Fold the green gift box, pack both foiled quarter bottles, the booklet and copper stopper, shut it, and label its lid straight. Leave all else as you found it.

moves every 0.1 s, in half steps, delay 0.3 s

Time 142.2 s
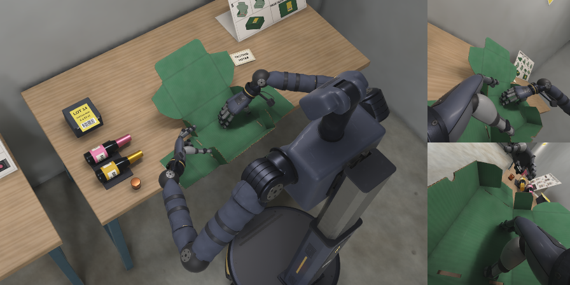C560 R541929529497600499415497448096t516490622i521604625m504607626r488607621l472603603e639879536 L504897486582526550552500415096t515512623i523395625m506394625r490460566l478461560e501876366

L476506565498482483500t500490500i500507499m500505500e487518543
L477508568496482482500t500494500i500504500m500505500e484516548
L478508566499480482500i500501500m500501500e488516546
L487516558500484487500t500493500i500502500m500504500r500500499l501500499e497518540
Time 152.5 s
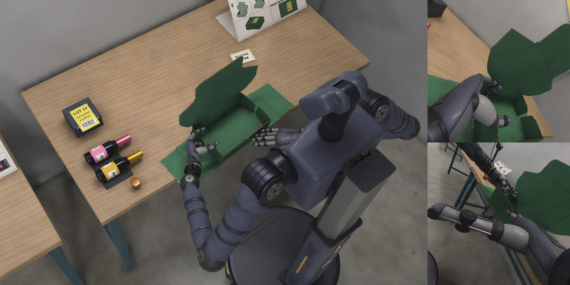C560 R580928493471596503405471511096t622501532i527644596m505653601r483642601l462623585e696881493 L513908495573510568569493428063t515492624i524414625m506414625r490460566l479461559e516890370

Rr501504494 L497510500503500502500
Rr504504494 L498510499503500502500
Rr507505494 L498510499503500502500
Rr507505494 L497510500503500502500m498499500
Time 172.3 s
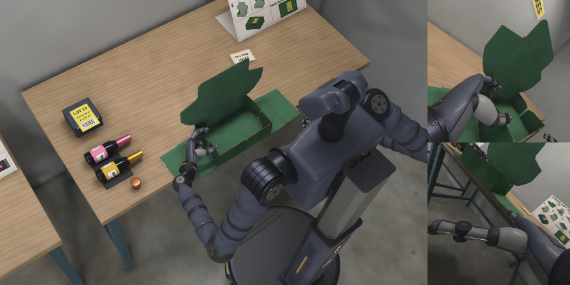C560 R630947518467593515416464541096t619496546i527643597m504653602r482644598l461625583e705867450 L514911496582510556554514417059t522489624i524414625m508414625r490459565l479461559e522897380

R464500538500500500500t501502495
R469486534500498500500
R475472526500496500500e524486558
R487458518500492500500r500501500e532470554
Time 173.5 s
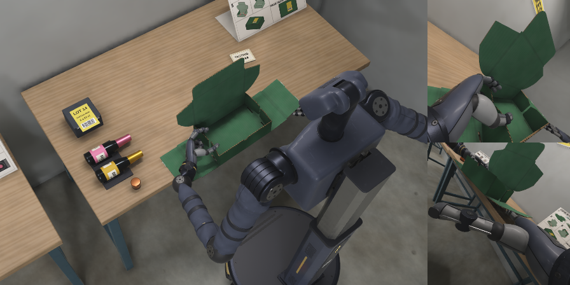C560 R620932531463593507409463519096t622502532i527643597m504654601r482644599l461625583e712863478 L514911495582510556554514417062t522491624i524414625m508413625r490459565l479461559e522897380

R482470511499474502500i501503496m503500501
R482470511500476503500i501504495m503497504
R480470510500476503500i502504495m501499502
R477472508500474503500i502504495m499500500
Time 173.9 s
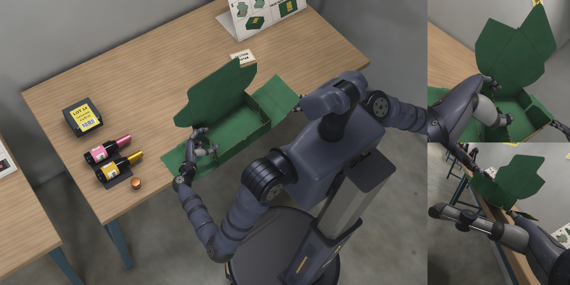C560 R616925533461592500408461501096t622502532i526643597m505654601r482645597l461625583e712862487 L514911495582510556554514417064t523492624i524414625m508412625r490459565l479461559e522897379

R472476507499474502500 L503512502500500500500
R470478507498476503500i503502497e483498555
R470480507498476503500i502500500m499500500e477504553
R468480506499476504500i500499502m499500500e474510548
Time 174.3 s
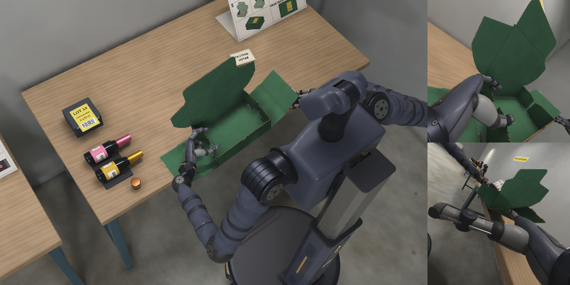C560 R611919535460591493410459483096t622502532i527645595m505653602r482645597l461625583e709863497 L514911495582511556554514417065t523493624i524414625m508411625r490459565l479461559e522897379

R468482506499476504500i498498503
R468484506499476502500m499502497
R466488505499478502500i499499501m499504494
R466490505498480503500m499506492
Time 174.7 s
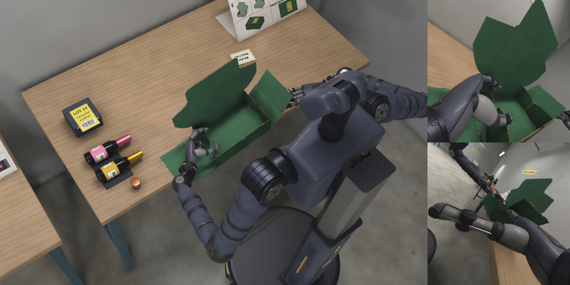C560 R605914536460590484416456467096t622502532i528644596m504651604r482645597l461625583e704864508 L514911495582511556554514417062t523491624i524414625m508413625r490459565l479461559e522897379

R466492502496482505500m500507491
R469494502498484503500m501504496
R476496502500488503500m502499502
R487498500m502496506
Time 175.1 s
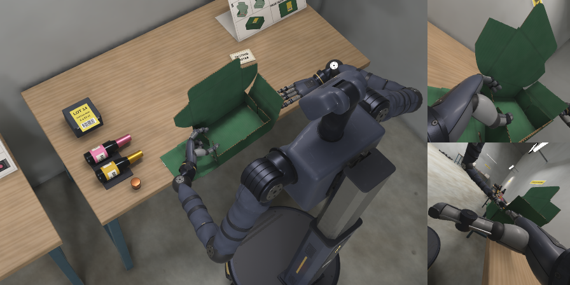C560 R598912536461589476423454455096t622502532i527643597m503656598r482645597l461625583e695869516 L514911495582511556554514417061t523490624i524414625m508414625r490459565l479461559e522897379

R496500499500498500500m502494508
Rm501493508
Rm500494506
Rm499502497
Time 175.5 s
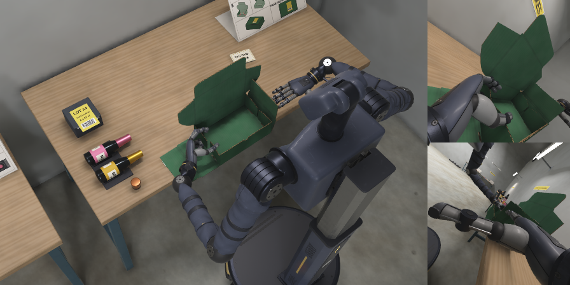C560 R595911536461588474427453451096t622502532i527643597m505652604r482645597l461625583e692872518 L514911496582510556554514417059t522489624i524414625m508414625r490459565l479461559e522897380

Rt499496506i499496504m498494503r501495506l502497504
Rt486486538i495471523m498451517r505468522l510482518
Rt463479563i495466525m499450518
Rt434481569i496472518m500461508r503472514
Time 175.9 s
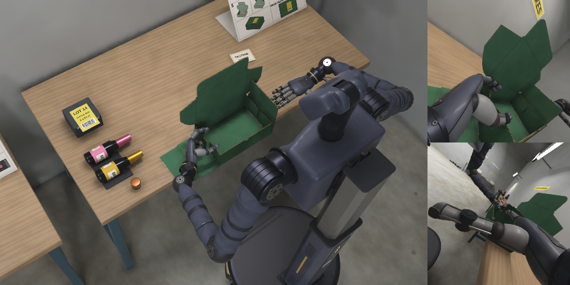C560 R595911536461588474427453451096t622503538i526640600m504644610r483642601l462623585e692872518 L514911496582510556554514417059t522489624i524414625m508414625r490459565l479461559e522897380

Rt410496553i498486507m500492501r501487505l502496503
Rt432504527i499491503m500505500l501498502
Ri499494502m500508500l501498502
Rm500505500
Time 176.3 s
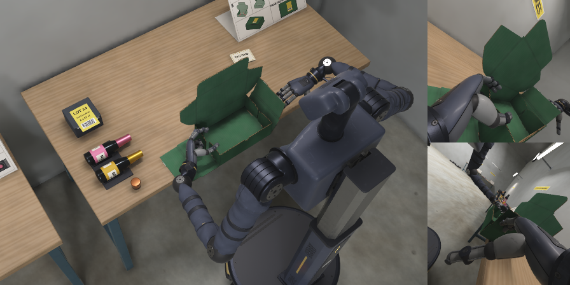C560 R595911536461588474427453451096t557481614i521608623m504598625r487610621l471607600e692872518 L514911496582510556554514417059t522489624i524414625m508414625r490459565l479461559e522897380

Rt493502501i500502500m500505500
Ri500503499
Rm500504500
Rt499500500i500502500
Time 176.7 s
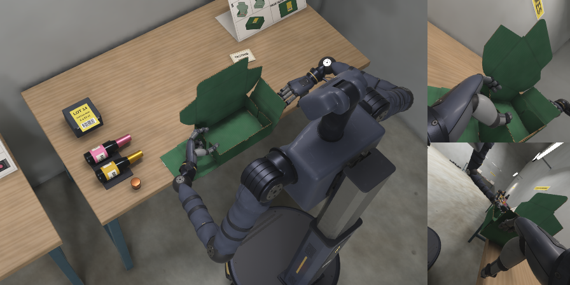C560 R595911536461588474427453451096t519487623i521603625m504605625r487607622l472604602e692872518 L514911496582510556554514417059t522489624i524414625m508414625r490459565l479461559e522897380

hold
hold
R493492500498500503500t500509501i500496501m500496499r500496500l500497502
R485486496496498505500t500512502i500489501m500487500r500488500l501491505
R482484497496498505500t500515501i500489500l501491505
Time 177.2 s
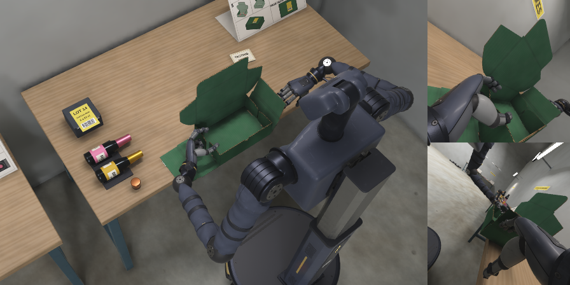C560 R595911536461588474427453451096t515488623i521605624m504607626r487607622l472604602e692872518 L514911496582510556554514417059t522489624i524414625m508414625r490459565l479461559e522897380

R482482497496498505500t500512500i501492499m500488500r500489499l500491504
R484482495495498506500t500511500i501492499m500488500r500489500l500490503
R484484495495498506500t500503500i500498500m500498500r500493500l500495502
R484484498496498505500t501516499i500490500m500495499r500493500l500496500
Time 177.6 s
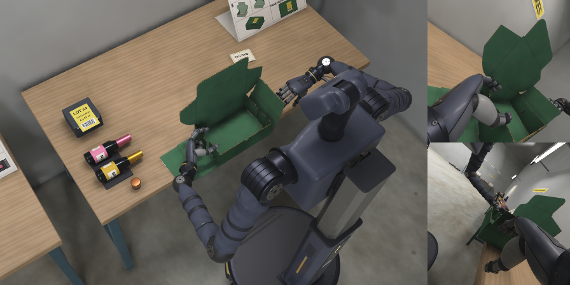C560 R592908535459586471429450451077t515502625i520592626m504594626r488596622l473595607e690873519 L514911496582510556554514417059t522489624i524414625m508414625r490459565l479461559e522897380

R484484498496498505500t502528496i499484499m500493499
R484486495496498505500t502531494i500482499m500491499
R484488495496498505500t499489501i500503500m500500501
R485492496496500505500t498478503m500505501
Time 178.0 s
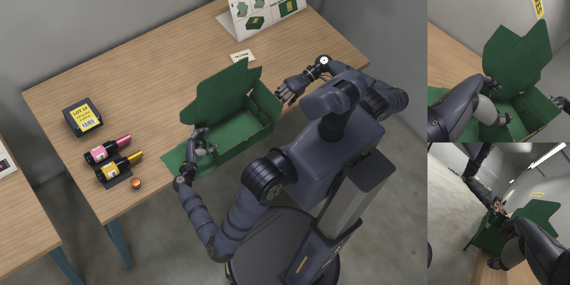C560 R588904534455584468432445451055t516515624i521584625m504585625r488585622l473586610e687875519 L514911496582510556554514417059t522489624i524414625m508414625r490459565l479461559e522897380

R485496496496500505500m500506501
R485498496496500505500m500505500
R487498498496500505500
R487498498496500505500
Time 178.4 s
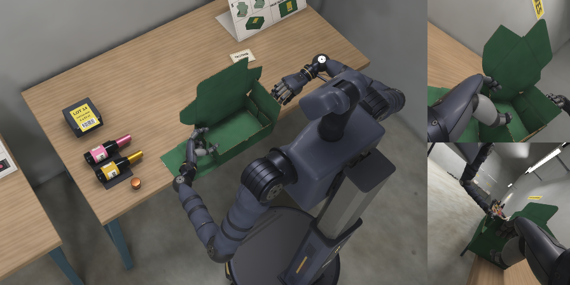C560 R585902533453581465434441453052t515515625i521582625m504582625r488584621l473586609e685877519 L514911496582510556554514417059t522489624i524414625m508414625r490459565l479461559e522897380

R485498496498500503500
R485498496498500503500
R482498494498500503500m499500500
R471500486
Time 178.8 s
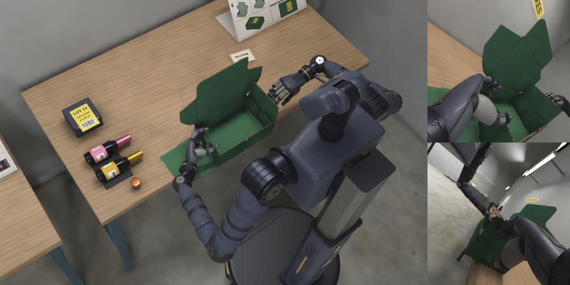C560 R582901532450578463437438454059t515510625i521583625m504585625r488584621l473586609e683879519 L514911496582510556554514417059t522489624i524414625m508414625r490459565l479461559e522897380

R458504479e479510504
R450516473501500498500
R451526468504500495500m500500501
R460530473508502489500m501499500
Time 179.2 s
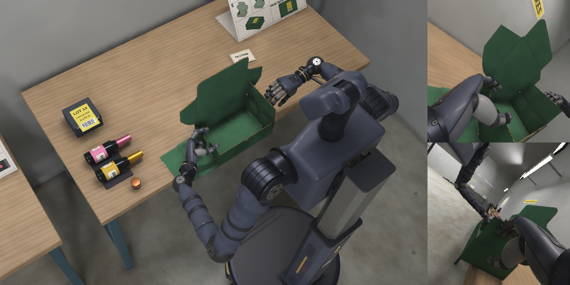C560 R577901530448577462438436455059t515510625i521583625m503585625r488584621l473586609e679881519 L514911496582510556554514417059t522489624i524414625m508414625r490459565l479461559e522897380

R472528481511502486500
R483524490511500486500
R490520493509500484500
R494524495509500484500m500502501
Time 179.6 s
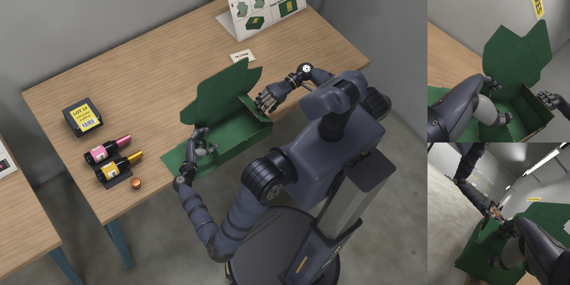C560 R568906524453581466434442453058t515510625i521583625m504583625r488584621l473586609e674884520 L514911496582510556554514417059t522489624i524414625m508414625r490459565l479461559e522897380

R497528498508500489500
R498522499505500494500
hold
hold
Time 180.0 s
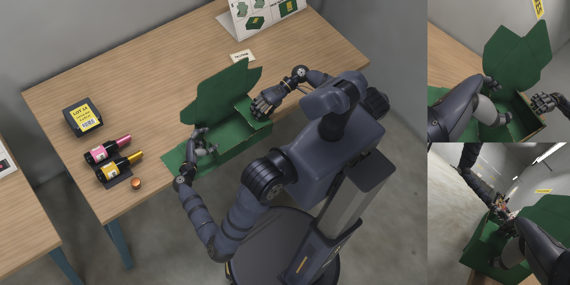C560 R566911523462588472429452449058t515510625i521583625m504583625r488584621l473586609e672883522 L514911496582510556554514417059t522488624i524414625m508414625r490459565l479461559e522897380

hold
R496506499506500492500t500508500r500492500l500491500
R494508498512500484500t500512500r500488500l500487500
R496508499512500481500r500488500l500488500
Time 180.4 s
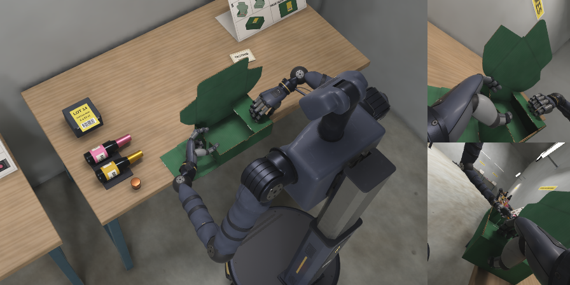C560 R566913523463589473428454448059t515510625i521583625m504585625r488584621l473586609e672883522 L514911496582510556554514417059t522489624i524414625m508414625r490459565l479461559e522897380

R496510499509500482500t500503500r500501500
R497512500505500484500t501503499i500497500m500499499r500501500l500507500
R498516503499500484500t501505499i500496500m500498499l500508500
R498518503494500485500t501506499i500495500m500497500r500499500l500506500
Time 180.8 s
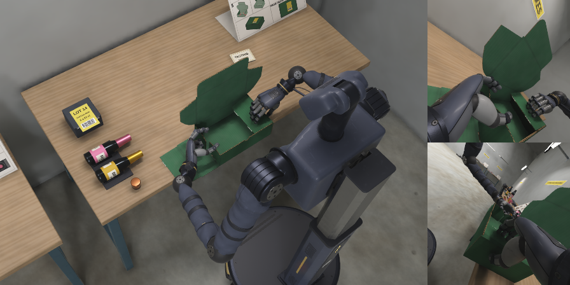C560 R566914523472594480424466445051t515518625i521583625m504584626r488576622l472573609e670881526 L514911495582510556554514417059t522489624i524414625m508414625r490459565l479461559e522897380

R499518504491498486500i500496500m500497500l500499500
R502518504488498486500t500505499i500496500m500497500r500498500
R502516507488500486500m500497500r500498500l500497500
R502514507489500484500t500504500i500497500
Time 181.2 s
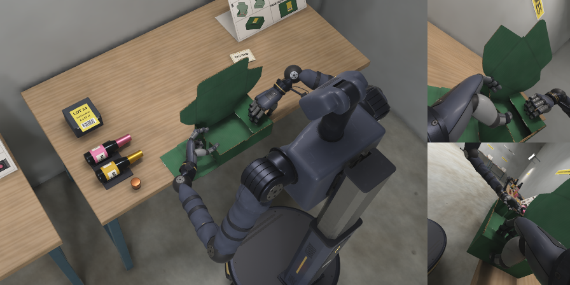C560 R566917523483596478421473445045t515520624i521580625m504582625r488579622l472580609e666881528 L514911495582510556554514417059t522489624i524414625m508414625r490459565l479461559e522897380

R501512506490498483500m500498500r500497500l500498500
R501510508491498478500t500503500i500497500m500498500r500499500l500498500
R501508508495496474500t500504500i500496500m500497500l500498500
R501506506497496478500t500505499i500496500m500497500r500499500l500498500
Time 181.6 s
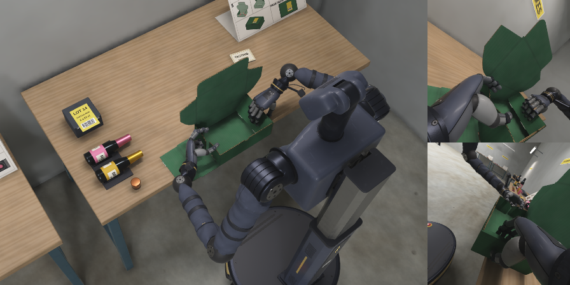C560 R567920524495595470418478446037t515525624i521576625m504579625r488578622l472576609e662882530 L514911495582510556554514417059t522489624i524414625m508414625r490459565l479461559e522897380

R500506503499496484500t500506499i500495500m500496500l500499500
R500504503501496488500t500507498i500494499m500496499
R500502503t500507499i500494499m500496500r500498500l500499500
Rt500504499i500496499
